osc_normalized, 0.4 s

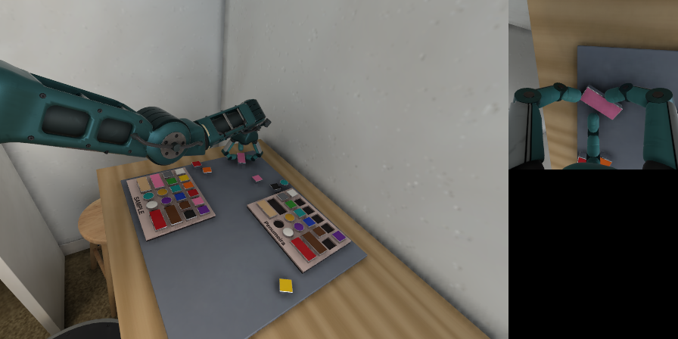R 655 292 19, 9 21 -97, -41 -89 -23, 40, tips 0 -28 137, 24 14 136, -25 14 136. Base. Camera 283 -324 476, 47 66 -58, 86 -50 12

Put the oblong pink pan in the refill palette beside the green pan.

[0.001, 0.002, -0.002, 0.000, 0.000, 0.000, 0.60, 0.000, 0.039, 0.000, -0.026, -0.013, 0.001, 0.021, -0.010, -0.005, 0.000, 0.000, 0.000]
